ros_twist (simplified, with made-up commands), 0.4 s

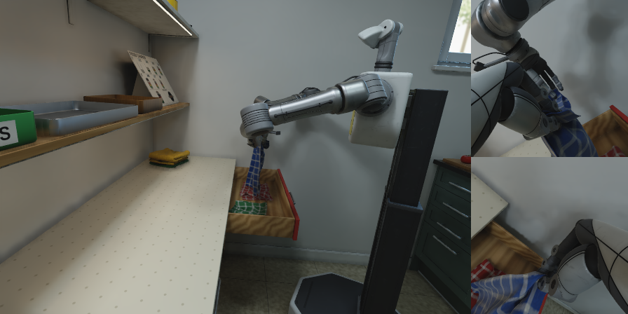R 652 -258 1007, -19 9 -98, 39 -91 -16, 0, tips 16 36 134, 25 51 135, 7 53 136, -12 52 131. L 574 -102 1028, 16 -54 -83, -33 76 -56, 0, tips 17 -40 135, 26 -52 135, 7 -53 137, -11 -51 131. Base. Camera 77 1257 1313, 42 -87 -26, -89 -45 7

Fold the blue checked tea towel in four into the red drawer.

right_twist: {linear: {x: 0.017, y: 0.010, z: 0.003}, angular: {x: 0.02, y: -0.01, z: 0.02}}
right_gripper: {position: 0.000}
right_thumb: {thumb_x: 0.000, thumb_y: 0.000, thumb_z: 0.000}
right_index: {index_x: 0.000, index_y: 0.000, index_z: 0.000}
right_middle: {middle_x: 0.000, middle_y: 0.000, middle_z: 0.000}
right_ring: {ring_x: 0.000, ring_y: 0.000, ring_z: 0.000}
left_twist: {linear: {x: 0.016, y: 0.007, z: 0.002}, angular: {x: -0.02, y: -0.02, z: 0.00}}
left_gripper: {position: 0.000}
left_thumb: {thumb_x: 0.000, thumb_y: 0.000, thumb_z: 0.000}
left_index: {index_x: 0.000, index_y: 0.000, index_z: 0.000}
left_middle: {middle_x: 0.000, middle_y: 0.000, middle_z: 0.000}
left_ring: {ring_x: 0.000, ring_y: 0.000, ring_z: 0.000}
cmd_vel: {linear: {x: 0.000, y: 0.000}, angular: {z: 0.000}}
